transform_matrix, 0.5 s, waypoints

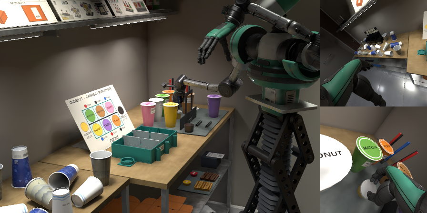R 137 -784 73, -2 0 -100, -28 -96 0, 27, tips 15 25 124, 24 67 125, 6 68 125, -10 40 66, -21 39 59. L 412 179 530, 0 0 -100, -100 0 0, 96, tips 15 12 123, 21 -106 124, 4 -106 125, -13 -107 122, -28 -104 102. Base. Camera 1138 1480 754, -35 -90 -26, -93 37 -1
right matrix: 0.960 -0.278 -0.020 0.137 -0.278 -0.961 0.001 -0.784 -0.020 0.004 -1.000 0.073; gripper: 0.027; thumb: 0.015 0.025 0.124; index: 0.024 0.067 0.125; middle: 0.006 0.068 0.125; ring: -0.010 0.040 0.066; little: -0.021 0.039 0.059
left matrix: 0.000 -1.000 0.000 0.412 -1.000 0.000 0.000 0.179 0.000 0.000 -1.000 0.530; gripper: 0.096; thumb: 0.015 0.012 0.123; index: 0.021 -0.106 0.124; middle: 0.004 -0.106 0.125; ring: -0.013 -0.107 0.122; little: -0.028 -0.104 0.102
base: 0.000 0.000 0.000

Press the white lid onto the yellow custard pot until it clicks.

right matrix: 0.960 -0.278 -0.020 0.137 -0.278 -0.961 0.001 -0.784 -0.020 0.004 -1.000 0.058; gripper: 0.030; thumb: 0.015 0.024 0.125; index: 0.024 0.069 0.126; middle: 0.006 0.069 0.126; little: -0.021 0.039 0.060
left matrix: 0.000 -1.000 0.000 0.412 -1.000 0.000 0.000 0.178 0.000 0.000 -1.000 0.530
